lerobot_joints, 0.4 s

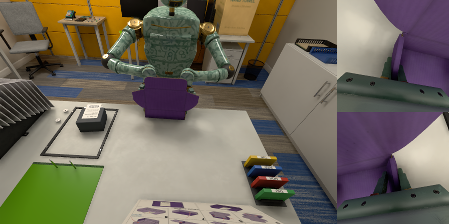R joints 76 29 -79 104 68 -99 103, 580 -101 797, 51 1 -86, 1 -100 -1, 28. L joints 67 31 -71 107 65 -104 101, 566 115 783, 50 -1 -86, 0 -100 1, 9. Torso joints 222. Base. Camera 1256 37 1409, -73 -2 -68, -6 100 4
{"right_j1.pos": 76.1, "right_j2.pos": 29.1, "right_j3.pos": -78.9, "right_j4.pos": 103.9, "right_j5.pos": 67.8, "right_j6.pos": -99.4, "right_j7.pos": 103.3, "right_grip.pos": 25, "left_j1.pos": 67.1, "left_j2.pos": 30.5, "left_j3.pos": -70.9, "left_j4.pos": 106.9, "left_j5.pos": 64.8, "left_j6.pos": -103.8, "left_j7.pos": 100.9, "left_grip.pos": 8, "t1.pos": 221.8, "forward.pos": 0.0, "left.pos": 0.0, "turn_left.pos": 0.0}

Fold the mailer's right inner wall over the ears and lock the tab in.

{"right_j1.pos": 76.2, "right_j2.pos": 28.7, "right_j3.pos": -79.6, "right_j4.pos": 103.8, "right_j5.pos": 66.7, "right_j6.pos": -101.5, "right_j7.pos": 105.2, "right_grip.pos": 14, "left_j1.pos": 65.6, "left_j2.pos": 30.9, "left_j3.pos": -71.4, "left_j4.pos": 106.7, "left_j5.pos": 60.5, "left_j6.pos": -100.3, "left_j7.pos": 100.2, "left_grip.pos": 0, "t1.pos": 221.0, "forward.pos": 0.0, "left.pos": 0.0, "turn_left.pos": 0.0}
